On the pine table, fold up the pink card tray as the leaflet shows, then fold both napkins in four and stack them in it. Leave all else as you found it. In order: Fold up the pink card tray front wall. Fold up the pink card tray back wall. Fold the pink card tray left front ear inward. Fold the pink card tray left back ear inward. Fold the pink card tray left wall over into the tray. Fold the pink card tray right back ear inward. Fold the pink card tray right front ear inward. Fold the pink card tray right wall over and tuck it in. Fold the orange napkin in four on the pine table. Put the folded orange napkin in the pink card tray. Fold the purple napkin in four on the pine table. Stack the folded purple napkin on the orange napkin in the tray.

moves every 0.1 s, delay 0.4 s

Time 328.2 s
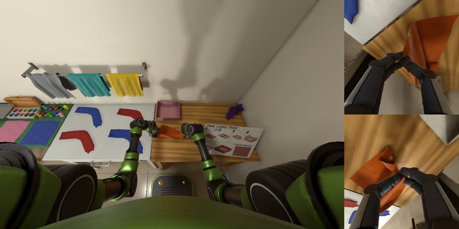C557 R526724342498600499558500419000t500494642i512506644m488506645e555657244 L467724342524595481562500579000t500506646i512496648m488495647e444657253 E500557

R500518471 L500518472502500503500
R500517472 L500517472502500503500
R500517473 L499516473502500503500
R501516474 L499515475502500503500
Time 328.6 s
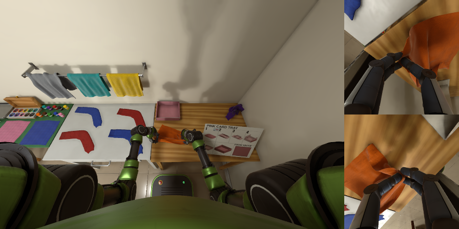C557 R526732332500600500558500419000t500494642i512506644m488506645e558657236 L467732332521596483562500578000t500506646i512496648m488495647e444657243 E500557

R501516475 L499515475502500503500
R501515476 L500515477502500503500
R501515477 L500514478502500502500
R500513479 L500514480502500502500
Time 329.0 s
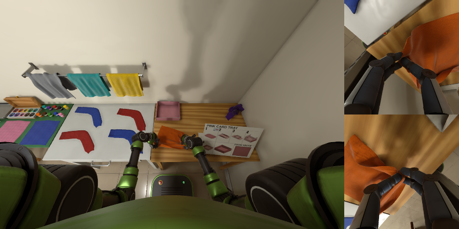C557 R526737324500600500558500419000t500494642i512506644m488506645e560656230 L467737324518597485562500578000t500506646i512496648m488495647e444657235 E500557

R500513481 L499513481502500502500
R500512483 L499512483502500502500
R501511485 L499511485
R501508488 L499507490
